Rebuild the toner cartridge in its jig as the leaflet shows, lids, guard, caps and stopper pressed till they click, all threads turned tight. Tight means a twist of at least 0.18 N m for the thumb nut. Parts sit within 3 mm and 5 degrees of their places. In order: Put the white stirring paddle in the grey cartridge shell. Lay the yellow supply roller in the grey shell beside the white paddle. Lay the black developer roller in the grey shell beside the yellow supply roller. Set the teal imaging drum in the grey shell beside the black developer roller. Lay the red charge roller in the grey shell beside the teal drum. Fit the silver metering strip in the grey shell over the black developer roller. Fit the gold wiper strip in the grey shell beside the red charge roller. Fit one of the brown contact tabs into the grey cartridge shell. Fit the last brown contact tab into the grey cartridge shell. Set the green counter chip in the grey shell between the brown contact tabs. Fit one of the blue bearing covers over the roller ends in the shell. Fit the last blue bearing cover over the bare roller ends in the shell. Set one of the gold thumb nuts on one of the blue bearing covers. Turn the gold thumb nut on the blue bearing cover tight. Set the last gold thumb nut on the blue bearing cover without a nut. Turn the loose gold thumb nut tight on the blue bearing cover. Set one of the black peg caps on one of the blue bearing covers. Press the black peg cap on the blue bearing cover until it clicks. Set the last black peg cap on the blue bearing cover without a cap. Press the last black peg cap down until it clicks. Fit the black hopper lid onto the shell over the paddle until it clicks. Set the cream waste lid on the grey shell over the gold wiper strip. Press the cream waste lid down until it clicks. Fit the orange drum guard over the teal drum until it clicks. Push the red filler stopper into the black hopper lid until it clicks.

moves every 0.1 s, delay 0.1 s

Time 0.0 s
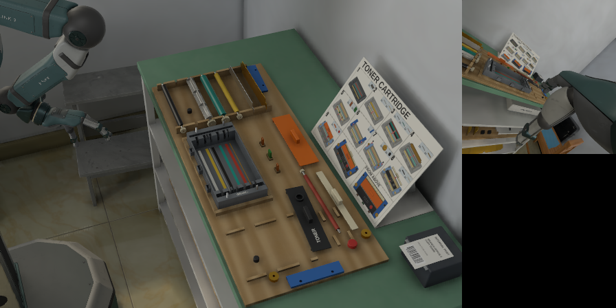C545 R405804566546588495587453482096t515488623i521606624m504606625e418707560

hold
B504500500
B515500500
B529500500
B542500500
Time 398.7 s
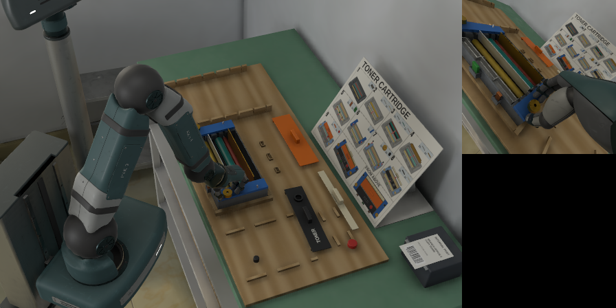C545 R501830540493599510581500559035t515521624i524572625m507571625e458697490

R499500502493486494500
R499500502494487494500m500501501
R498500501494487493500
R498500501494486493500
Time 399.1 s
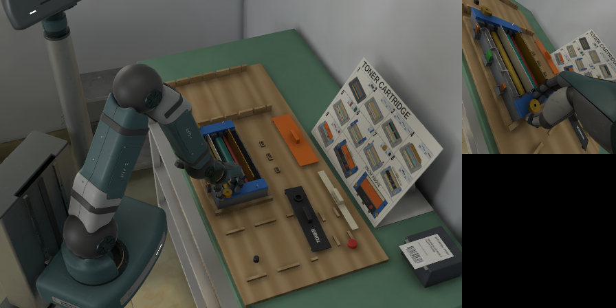C545 R501830540503600498565500576036t515521624i524572625m507572626e458697491

R497501501494486493500m500500499
R497501501495487492500
R497502500495487492500
R498502500495488492500
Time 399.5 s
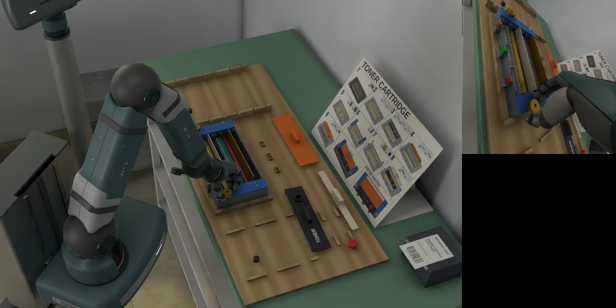C545 R501829540516598492549499587036t515521624i524572625m506572625e457697491

R498502500496489493500
R498503500497493495500
hold
hold
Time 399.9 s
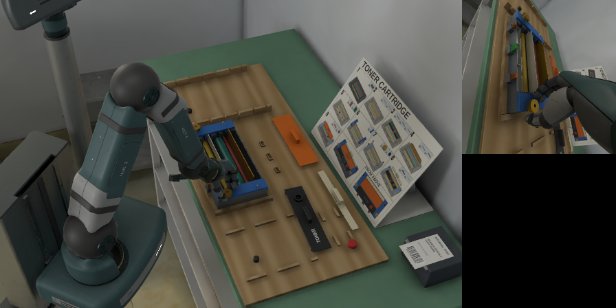C545 R501829541526596490537499593036t515521624i523572625m506572625e456697492

Rt501503500i500499500m500499500
Rt501513498i500495499m500495499
Rt502523494i499489498m499490497
Rt502526491i499486497m499487496
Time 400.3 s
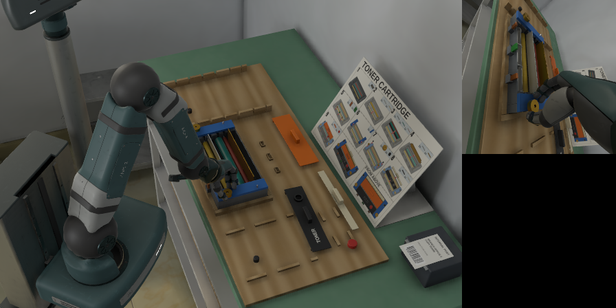C545 R500829541526596490537499593027t515527624i523570625m506569624e456697492

Rt502518494i500491498m500493498
R501501500t503522492i500490497m500494498
Rm500495498
Rt503525491i499487497m500492498
Rm500491498
hold
hold
Rt503526490i498487496
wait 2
R501502500501505504500
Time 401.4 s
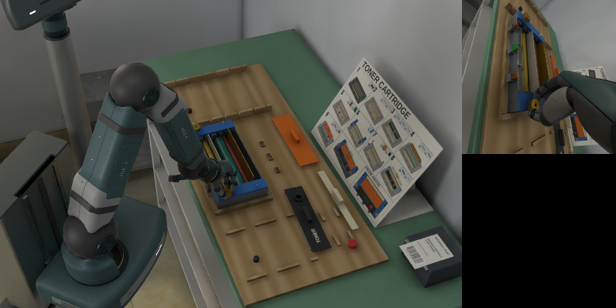C545 R500829540526596490537500593017t515531623i523565625m506562624e456697491

R502502500503510507500
R503501500504513509500
R503501500504513509500
R503501499505514508500
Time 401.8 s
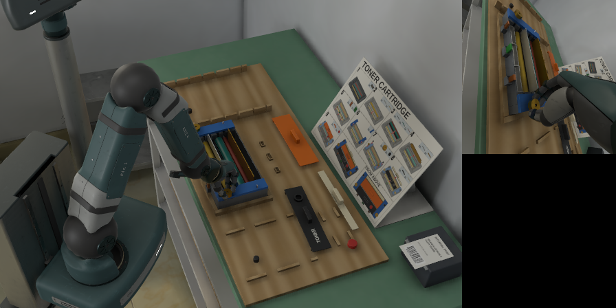C545 R500829540519598491545500589017t514531623i523564624m506562624e457697491

R503501499506514508500
R503501499506514508500
R503501499506514508500t508526490m500491496
R503501499507515507500
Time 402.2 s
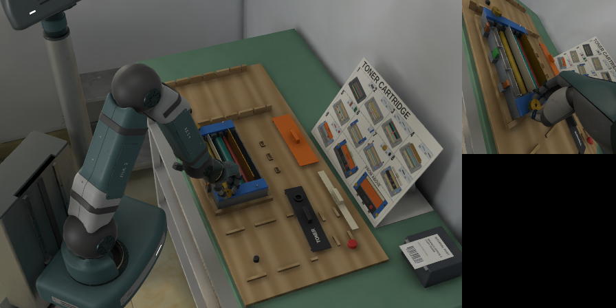C545 R500830540504600497563500577016t511532623i524563624m506562624e457697491

R503501498507515507500
R503501498507514506500t511526490
R502501498508514506500
R502501498508515506500t513526490
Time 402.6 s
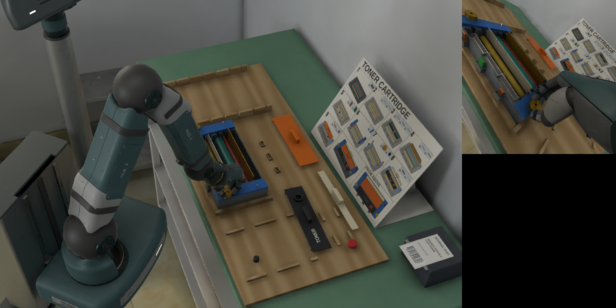C545 R500830540495600506577500563016t510532623i524563624m507563624e458697490

R502501498508513505500
R502501499505509503500
Rt514526490i498488496m498490496
hold
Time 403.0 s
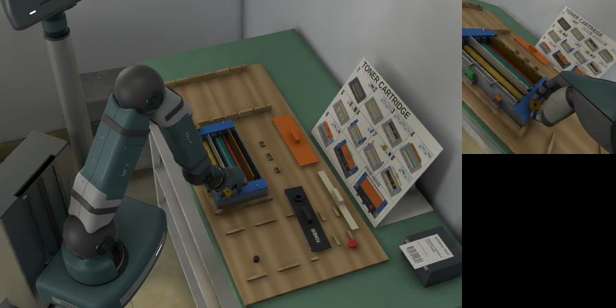C545 R500830540490598517587500550016t510532623i524563624m507563624e459697490

Rt515525490
R500500501500500500500
Rt515525490i497486495m501493497
hold
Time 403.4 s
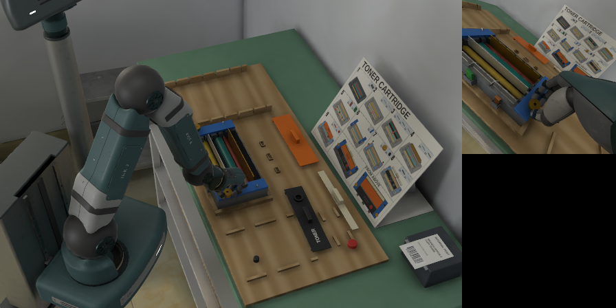C545 R500830540490598517587500550014t511533623i525564625m505561623e459697490

hold
R501500501t513522492i497487496m500494498
Rt506509498i498495499m500497499
Rt500499500i500501500m500501500
Rt500497500i500503500m500503500
Rt501496500i500504500m500504500
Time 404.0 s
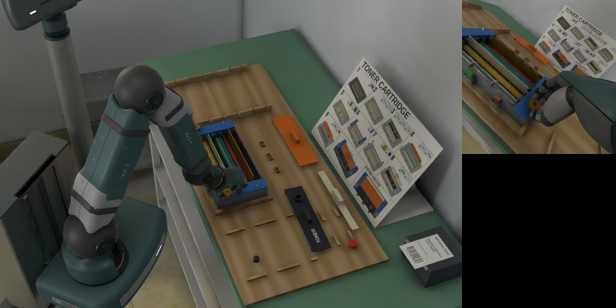C545 R500830540490598517587500550016t511532623i525565625m506562623e459697490

Rt503490501i500509500m500511501
Rt504489501i499506500m500512502
Rt504492501m501507501
Rt502497500m501502501
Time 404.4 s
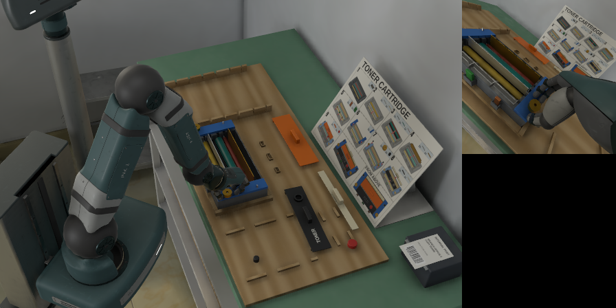C545 R500830540490598517587500550034t513523624i525573625m506571624e459697490

Rt501500500m501501501
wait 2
R500501502497496498500t500502500
R500501503494490496500t501507500i500497500m500497500
R500501503493488495500t501514498i499494499m499495499
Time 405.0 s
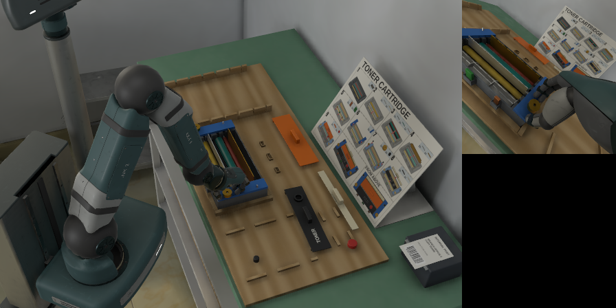C545 R501829540490598517587500550038t515520624i524573625m507573625e459697490

R499501503493487495500t501515497i499492499m499493499
R499500503493487494500t499495500i500502500m500503501
R500499503493487494500t499491501
R500500502494486493500t500490501i501505501m500505501
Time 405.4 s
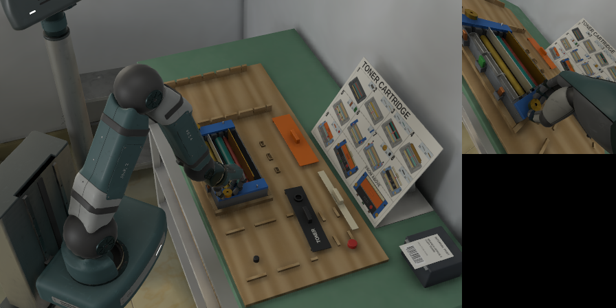C545 R500830540497600504574500567024t515528623i523567624m506568624e458697491

R498500501494486493500t500496501
R497500501494487493500t501500500
R498501501494487493500t500502500
R498501501495487493500
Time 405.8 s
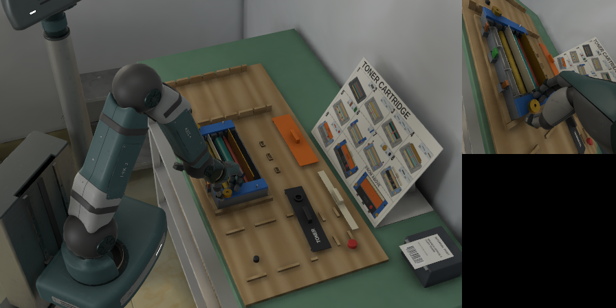C545 R501830541508600495559500581038t515520624i524572625m506573625e457697491

R497502500495487492500
R497502500495487492500
R497502500496489493500
R498503500497493496500
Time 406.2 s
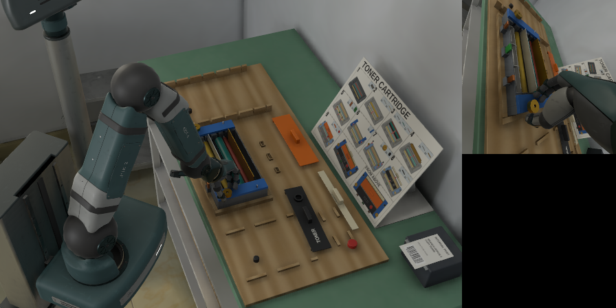C545 R501829541521597491542499591036t515521624i523573625m506573625e457697491

R499503499
hold
R500503499500500500500t500503500i500499500m500499500
Rt501513497i500494499m500494498
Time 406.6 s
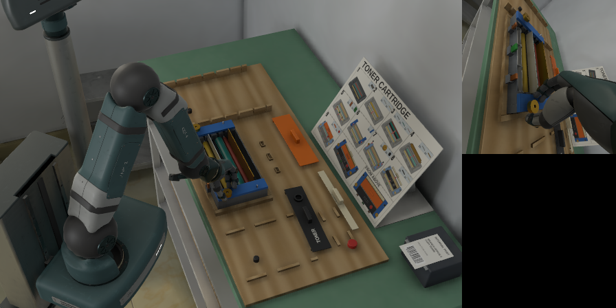C545 R500829541526596490537500593036t515521624i523572625m506573625e456697492

Rt502523494i499489498m500489497
Rt502526491i499486497m500487496
Rt502521494i500490498m500493498
Rt500494502i501505502m500506503
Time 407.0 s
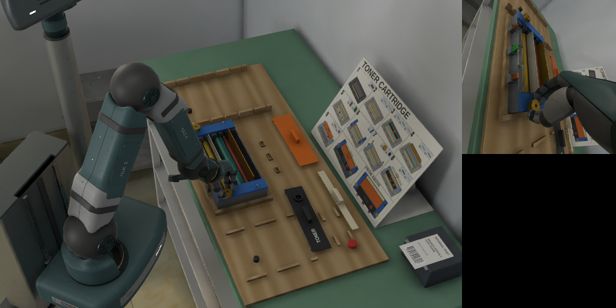C545 R500830540526596490537499593019t515530623i523565624m506564623e457697492

Rt501505499i501501500m500501501
Rt502517495i500496499m500494498
Rt503528489i499491497m500488495
Rt503526490
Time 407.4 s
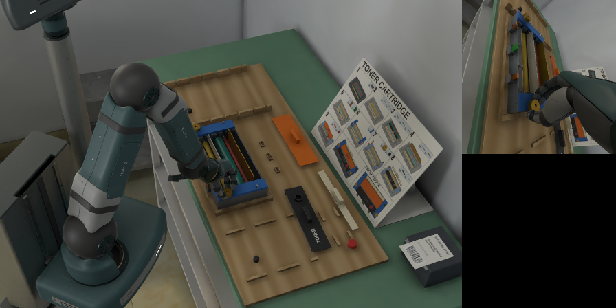C545 R500829541526596490537499593021t515529624i523565624m506564624e457697492

Rt502527490i499489497m500490496
hold
Rm499490497
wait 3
R501501501501505504500
R502501501503510508500
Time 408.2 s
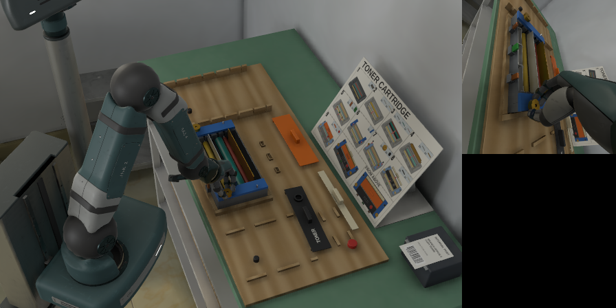C545 R500829540526596490537500593017t516530623i524564624m505562624e456697492

R503501500504513509500
R503501500505513508500
R503501500505514508500
R503500500506514508500t506526490
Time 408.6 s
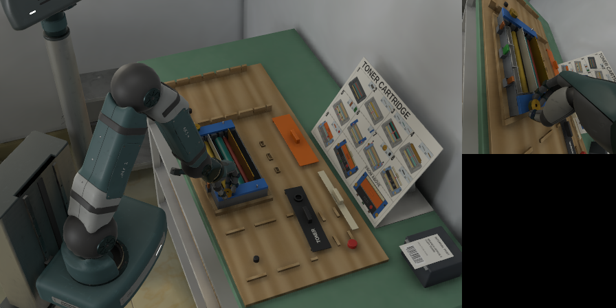C545 R500830540515599491549500587017t513531623i524564624m505562624e457697491

R503500500506514508500
R503501499506514507500
R503501499507514507500t509526490i498490497
R502500499507515507500
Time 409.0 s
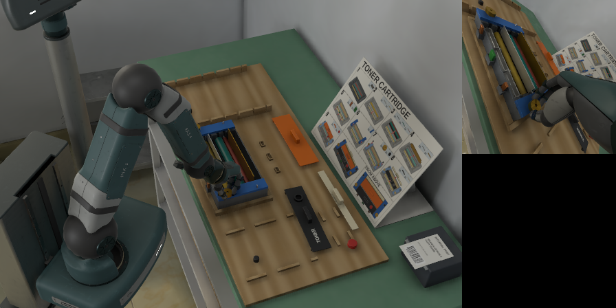C545 R500830540501600499567500574016t511531623i524563624m505562624e458697491

R502500499508515507500
R503501499508514506500t511526490i498490497
R503501499508514505500
R502501499508513505500t514526490
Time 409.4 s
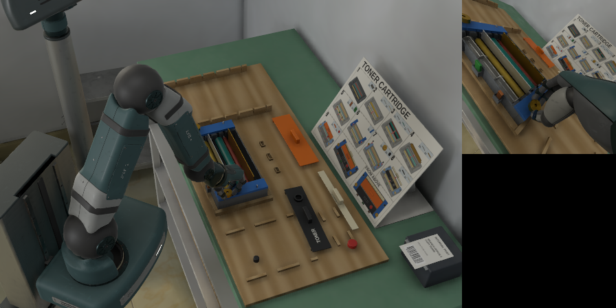C545 R500830540493599510581500559015t509532623i524563624m506562624e458697490

R502501500505509503500
hold
Rt515525490i497489496
hold
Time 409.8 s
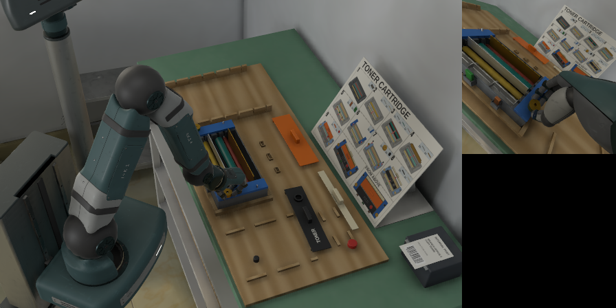C545 R500830540490598518587500549014t509533622i524563624m505562624e459697490

R500500501500500500500t516525490i497488496m500491496
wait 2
Rt517525489
Rt514522492i498489496m500493497
Rt507509498i499495499m500497499
Rt500499500i500501500m500501500
Rt500497500i500503500m500502500
